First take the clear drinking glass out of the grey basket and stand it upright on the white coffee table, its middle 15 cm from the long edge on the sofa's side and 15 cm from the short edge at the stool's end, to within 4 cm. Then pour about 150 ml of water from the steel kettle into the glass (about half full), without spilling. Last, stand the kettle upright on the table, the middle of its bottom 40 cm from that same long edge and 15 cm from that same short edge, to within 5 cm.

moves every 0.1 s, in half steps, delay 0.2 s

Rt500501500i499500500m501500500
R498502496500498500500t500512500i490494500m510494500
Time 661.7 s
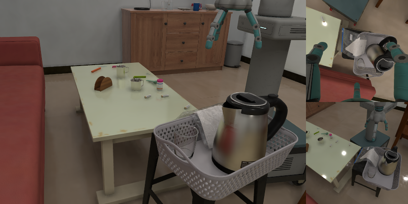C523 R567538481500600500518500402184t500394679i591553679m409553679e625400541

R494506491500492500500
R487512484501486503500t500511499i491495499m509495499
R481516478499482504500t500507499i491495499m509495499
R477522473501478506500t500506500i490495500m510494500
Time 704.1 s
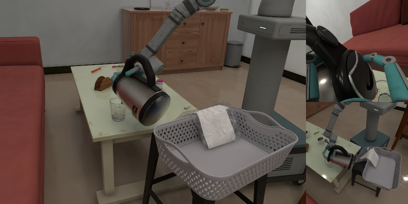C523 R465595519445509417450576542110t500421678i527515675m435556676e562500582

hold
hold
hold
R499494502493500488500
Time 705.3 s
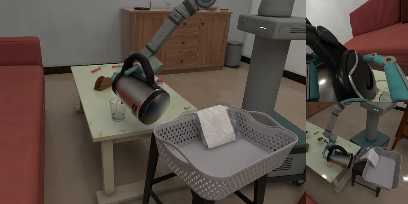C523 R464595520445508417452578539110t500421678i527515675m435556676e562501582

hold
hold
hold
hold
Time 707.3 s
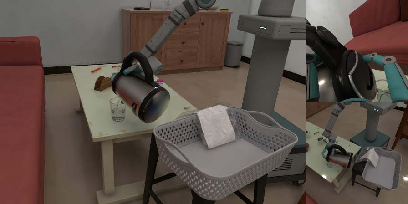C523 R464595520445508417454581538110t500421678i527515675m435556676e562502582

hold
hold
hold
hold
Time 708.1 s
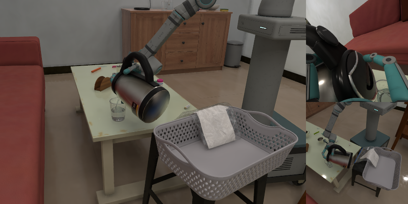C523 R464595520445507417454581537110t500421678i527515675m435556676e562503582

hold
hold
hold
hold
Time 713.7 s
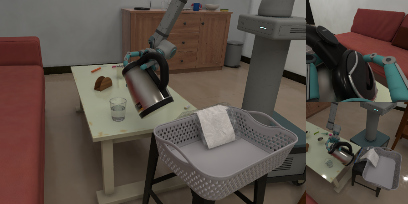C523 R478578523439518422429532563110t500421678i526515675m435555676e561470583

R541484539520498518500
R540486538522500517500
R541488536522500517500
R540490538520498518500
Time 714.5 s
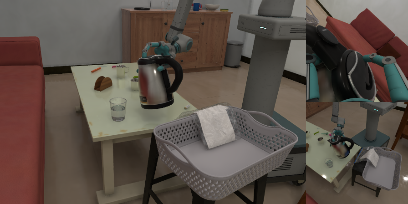C523 R496574540433521429426481565110t500420678i526514674m434553676e565457593

R548504536512498510500
R547514531510498507500
R540520526508500503500
R533530519503500499500
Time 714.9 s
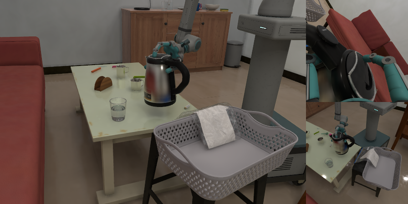C523 R506576549430521431429464561110t500419678i525514674m433553676e569456600

R523536513
R513536506
R503532502
R499524502502500497500
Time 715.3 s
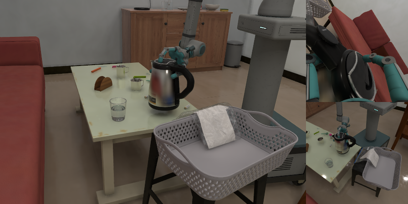C523 R513584553430521432430461560110t500419678i525514674m433552676e569463606

R502516501
R502506501
hold
hold
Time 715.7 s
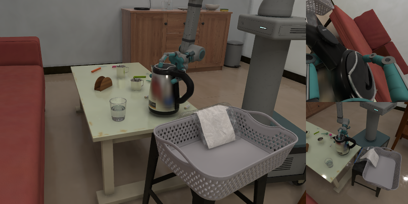C523 R513589553430521432430461560110t500419678i525514674m433552676e569469606

hold
R500496500503500499500
R500500500502500501500
R500504500500500500500
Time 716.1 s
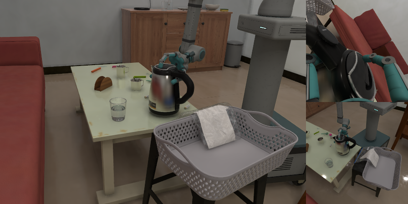C523 R513590553430521432430461560110t500419678i525514674m433552676e569469606

R500508500499502502500
R500508500499502502500
R500506500500500500500
R501504503
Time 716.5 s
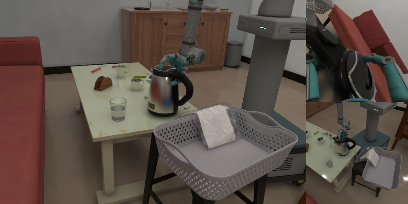C523 R513592553429518432432459561110t500419678i525514674m433552676e569473606

R501504503
R500504500
R503508499
R504510498
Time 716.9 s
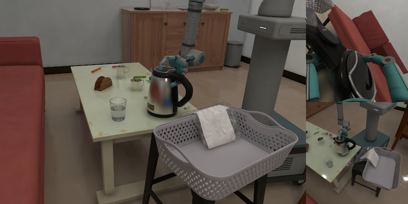C523 R512593553429517432432459561110t500419678i525514674m433553676e569476607

R503494499
R504494498
hold
hold
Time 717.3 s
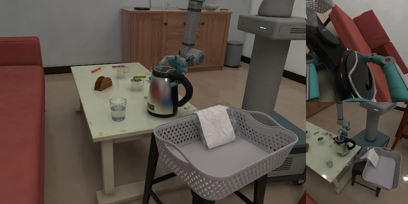C523 R512593553429518432431459560110t500420678i525514674m433553676e569475607

hold
hold
hold
hold
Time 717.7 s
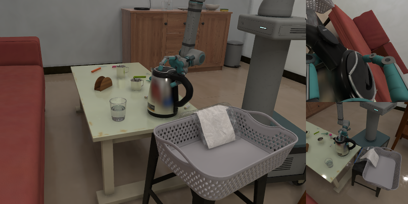C523 R513593553429518432432459560110t500420677i525514674m432553676e569475606

R500500500501500503500t500516500i492496496m518485502
Rt500499500i499500500m500500501
Rt500498500i502501500m499501501
Rt500496500i504502500m498501501
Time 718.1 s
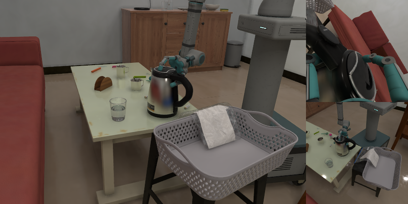C523 R512593553429516432432458560111t500419677i525514674m431553676e569476607

Rt500492500i517509502m494500501
Rt500480500i540523504m482501502
Rt500474499i557533504m480501502
Rt500486501i545526503m482498501
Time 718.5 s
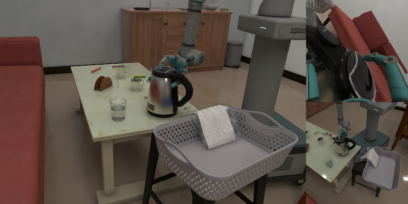C523 R512593553429517432432458560128t500412677i534519676m424556676e569476607

R505502496i527516499m492495501
Rt500502502i513508498m497491502
Rm502490503
Rt500501500m504491503
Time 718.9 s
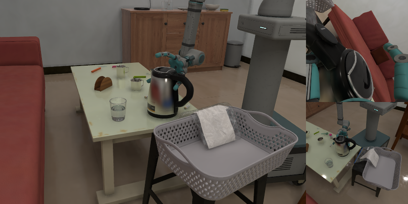C523 R512593553429517432432457560184t500393678i584549680m400559675e569475607

Rm505492503
Rm505494502
Rm504496502
R504506498499500494500m503497501
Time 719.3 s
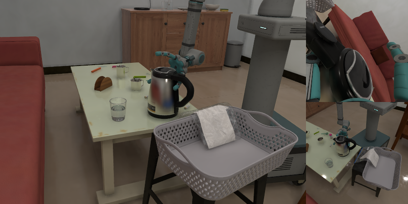C523 R512592553429517432432457560184t500394679i592553679m405551679e569475607

R506506499500498493500m502499501
R506506499501498491500m502499500
R506506502501498491500m501500500
R508504505501498491500
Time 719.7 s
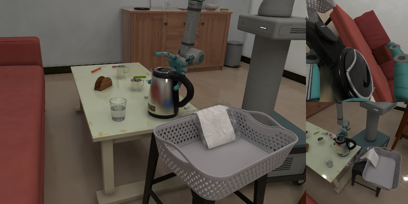C523 R512593553430520431430458559184t500394679i592553679m409550680e569474607

R515498514501498491500
R522494522m499500500
R527490528499498497500
R533488534m500501499
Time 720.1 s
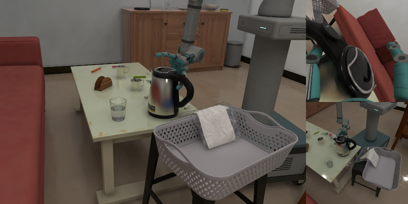C523 R515594555433525430427462557184t500394679i592553679m409551680e569471608

R532484538
R535480538m500501499
R535472538m499501500
R535466538
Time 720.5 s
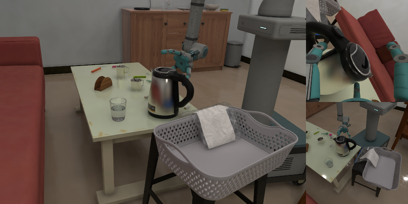C523 R522591563434525430426463556184t500394679i592553679m409552679e573468615

R534462536
R531460533
R524464525500500500500
R517474518
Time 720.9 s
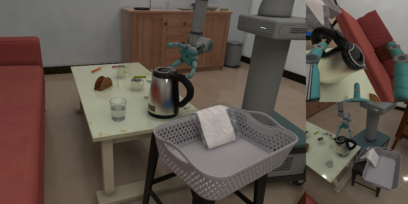C523 R530583571433525430426463556184t500394679i592553679m408553679e578461622

R512484510
hold
hold
hold
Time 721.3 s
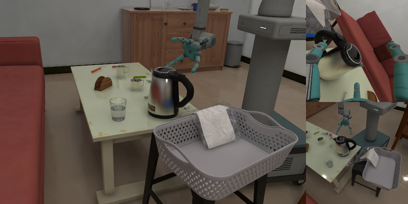C523 R534578575433525430426463556184t500394679i592553679m408553679e582455625

hold
hold
hold
hold
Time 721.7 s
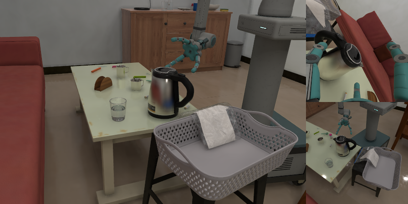C523 R534578575433525430426463556184t500394679i592553679m408553679e582455625

hold
hold
hold
hold
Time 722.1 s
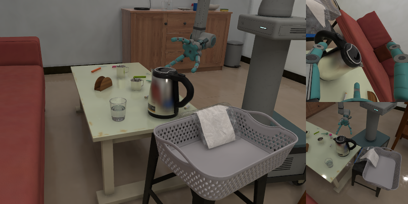C523 R534578575433525430426463556184t500394679i592553679m408553679e582455625

hold
hold
hold
hold
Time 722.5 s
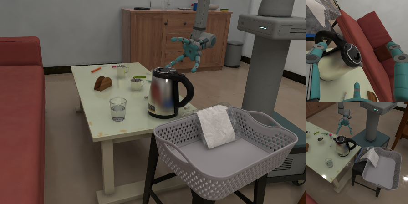C523 R534578575433525430426463556184t500394679i592553679m408553679e582455625

hold
hold
hold
hold
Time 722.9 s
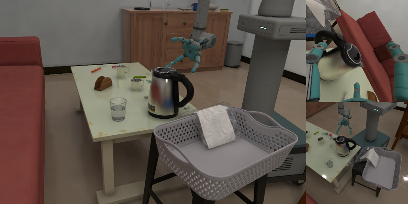C523 R534578575433525430426463556184t500394679i592553679m408553679e582455625

done
